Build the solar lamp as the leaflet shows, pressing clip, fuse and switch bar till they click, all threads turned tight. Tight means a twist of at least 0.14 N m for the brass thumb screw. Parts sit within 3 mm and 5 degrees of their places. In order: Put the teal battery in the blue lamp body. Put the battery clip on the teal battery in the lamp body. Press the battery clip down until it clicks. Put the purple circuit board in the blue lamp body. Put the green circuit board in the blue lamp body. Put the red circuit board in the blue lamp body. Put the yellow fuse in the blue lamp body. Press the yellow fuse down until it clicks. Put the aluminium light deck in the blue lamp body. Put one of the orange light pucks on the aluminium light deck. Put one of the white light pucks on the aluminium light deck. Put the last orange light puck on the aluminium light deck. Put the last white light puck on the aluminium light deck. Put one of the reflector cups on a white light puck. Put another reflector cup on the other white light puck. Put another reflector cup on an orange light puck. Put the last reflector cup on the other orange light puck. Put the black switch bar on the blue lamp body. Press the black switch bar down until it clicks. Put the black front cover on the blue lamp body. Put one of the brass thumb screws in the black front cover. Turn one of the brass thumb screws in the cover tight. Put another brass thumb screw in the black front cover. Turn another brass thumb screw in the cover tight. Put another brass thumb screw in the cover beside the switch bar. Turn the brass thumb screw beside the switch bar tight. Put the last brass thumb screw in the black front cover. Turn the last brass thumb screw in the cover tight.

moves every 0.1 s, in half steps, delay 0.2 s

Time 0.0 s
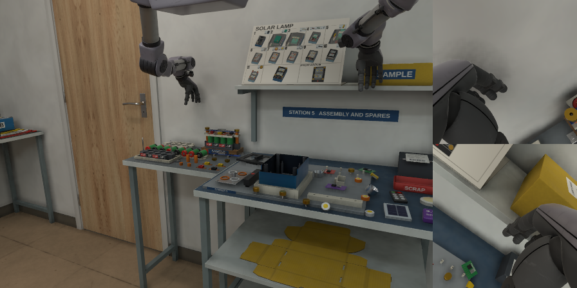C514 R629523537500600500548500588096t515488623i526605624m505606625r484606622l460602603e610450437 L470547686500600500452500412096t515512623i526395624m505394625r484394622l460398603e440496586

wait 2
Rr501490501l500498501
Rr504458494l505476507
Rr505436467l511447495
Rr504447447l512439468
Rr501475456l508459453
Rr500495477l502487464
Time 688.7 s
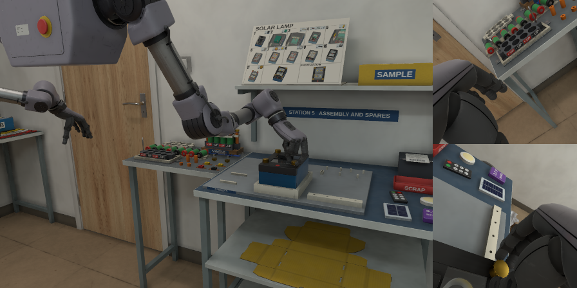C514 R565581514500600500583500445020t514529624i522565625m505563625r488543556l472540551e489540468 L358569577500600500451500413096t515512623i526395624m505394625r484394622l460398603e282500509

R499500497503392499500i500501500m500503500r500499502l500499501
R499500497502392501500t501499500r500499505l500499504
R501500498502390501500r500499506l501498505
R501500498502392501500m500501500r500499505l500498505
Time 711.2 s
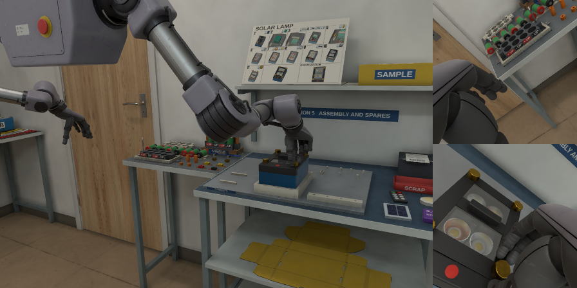C514 R565582513501600499539501592027t515526624i522567625m505568625r489540566l473537559e508524427 L358569577500600500451500413096t515512623i526395624m505394625r484394622l460398603e282499509

R504498502501392503500
R502496501501392503500
R501498503501392503500
R501498503498392504500i500501500l500500501
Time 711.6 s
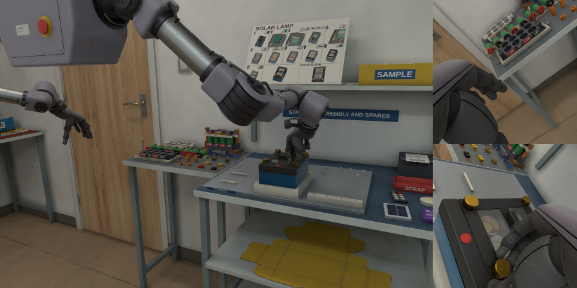C514 R566582513501600499466501594027t515526624i522567625m505568625r489540566l473537559e517520442 L358569577500600500451500413096t515512623i526395624m505394625r484394622l460398603e282500509

R500498504498390504500t500504500i500498500m500497500
R500496504498396504500t500505500i500497500m500496500
R495496502498416504500t500505500m500496500
R495494502496456503500t500505500i500501500m500496500
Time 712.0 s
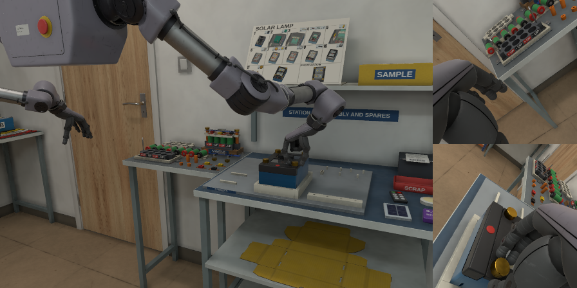C514 R567582513501600501411500546025t515527624i522567625m505567625r489540566l473537560e521515473 L358569577500600500451500413096t515512623i526395624m505394625r484394622l460398603e282500509

R497498496496508500500t500504500m500496500
R500500496496560498500t500499500m500496500
R498502495498592499500m500498500
R495500496501604503500t500506498i500498500m500498499r500500499l500500499
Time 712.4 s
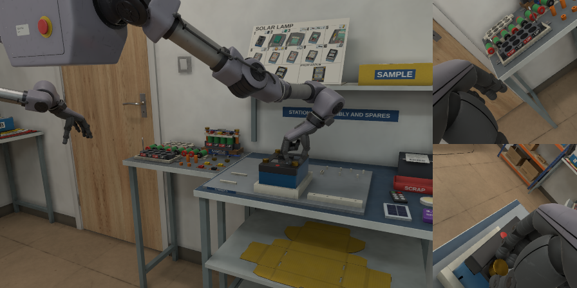C514 R566582514501600500404501529018t515532625i522567625m505562625r489540566l473537560e521515473 L358569578500600500451500413096t515512623i526395624m505394625r484394622l460398603e282500509

R496498498503608504500t501514496i500494499m500495497r500500497l500500497
R496498498503610504500t502518494i499492498m500492496
R494498499504610502500r500500497
R495500502502608501500m500492497r500500497l500500498
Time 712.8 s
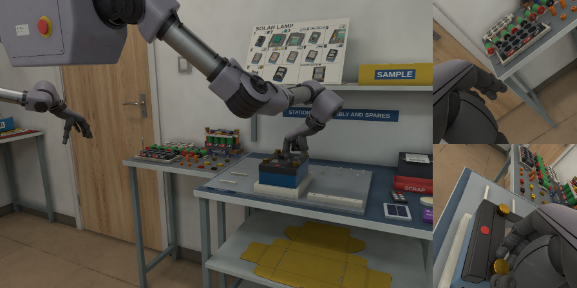C514 R566582513501600499448501585015t514534624i522566625m505562625r489540564l473537558e518520443 L358569577500600500451500413096t515512623i526395624m505394625r484394622l460398603e282499509

R494498504502610501500l500500498
R494498504504608500500r500500497l500500498
R496498505504590500500r500501497l500500498
R497496505504552500500
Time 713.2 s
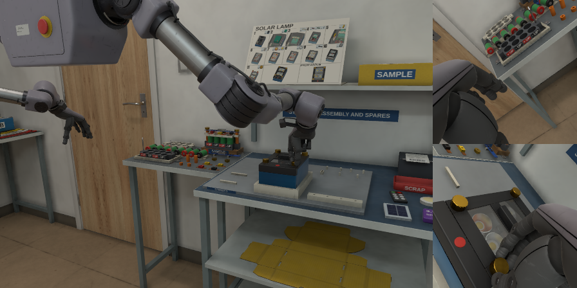C514 R566582513500600498520502598014t514535623i522565625m505562625r489540561l473537556e509524427 L358569577500600500451500413096t515512623i526395624m505394625r484394622l460398603e282500509

Rr500501497l500501498
hold
hold
R497498505500542500500t504515495r500501499l500501498
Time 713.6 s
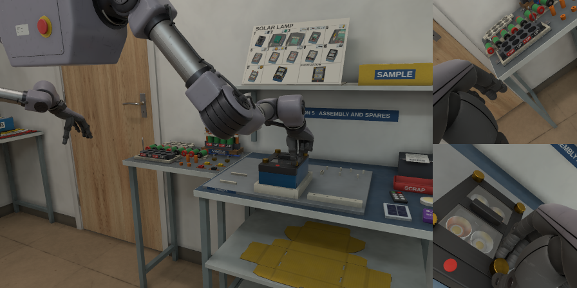C514 R565582513500600500550500587014t514534623i522565625m505561625r488541557l473538553e505527427 L358569577500600500451500413096t515512623i526395624m505394625r484394622l460398603e282500509

R499498506499586502500
R496498507502610501500
R499498506501612498500
R501498507501610498500r500501500l500501499
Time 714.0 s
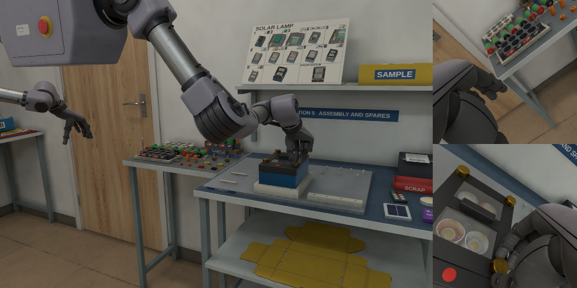C514 R565582513500600500577501563014t515534624i522565625m505561625r488542556l473539551e496535434 L358569577500600500451500413096t515512623i526395624m505394625r484394622l460398603e282500509

R501498507500608500500
R504498506500612500500
R504498506500608500500
R504498506498608499500
